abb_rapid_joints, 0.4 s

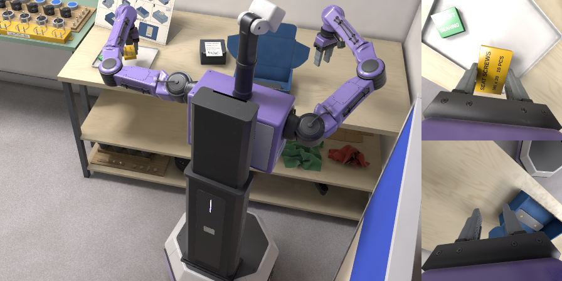R joints 122 31 70 79 -25 -114 22, 557 -162 949, -1 0 -100, -86 51 1, 44. L joints 124 100 67 82 -63 -114 -120, 382 683 821, 10 8 -99, 65 -76 0, 54. Torso joints 582. Base. Camera -1125 -389 2081, 65 27 -71, 43 -90 4
T_ROB_R: MoveAbsJ [121.8,31.3,69.8,78.9,-25.3,-114.1,22.0], vmax, fine, tool0;
T_ROB_R: g_MoveTo 44.0;
T_ROB_L: MoveAbsJ [124.1,100.3,67.2,81.9,-62.7,-113.8,-119.8], vmax, fine, tool0;
T_ROB_L: g_MoveTo 54.2;
Set_torso [582.0];
Set_base [0.0,0.0,0.0];

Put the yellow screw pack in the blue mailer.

T_ROB_R: MoveAbsJ [121.8,31.3,69.8,78.9,-25.4,-114.0,22.0], vmax, fine, tool0;
T_ROB_L: MoveAbsJ [120.4,97.3,72.4,103.3,-53.4,-125.3,-67.3], vmax, fine, tool0;
T_ROB_L: g_MoveTo 44.2;
